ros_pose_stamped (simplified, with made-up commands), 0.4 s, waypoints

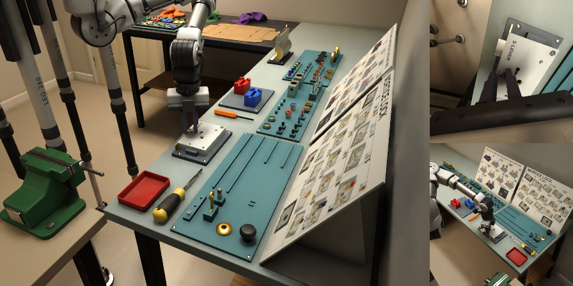R 560 -35 43, 0 0 -100, 87 49 0, 17. Camera 967 -724 529, -36 75 -56, 91 42 -2
pose: {position: {x: 0.5604, y: -0.0353, z: 0.0427}, orientation: {x: -0.504, y: -0.864, z: -0.002, w: 0.001}}
gripper: {position: 0.0172}

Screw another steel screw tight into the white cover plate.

pose: {position: {x: 0.5604, y: -0.0355, z: 0.0424}, orientation: {x: -0.489, y: -0.873, z: -0.002, w: 0.001}}
gripper: {position: 0.0122}
